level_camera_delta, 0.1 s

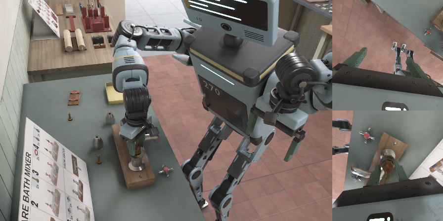R -63 715 697, 0 100 0, -54 0 -84, 40. L 296 508 532, 0 100 0, -62 0 79, 110. Base. Camera 850, 3 62 79, 100 -5 0

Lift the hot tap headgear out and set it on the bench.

R500500500500500500463 L500500500 B500500500
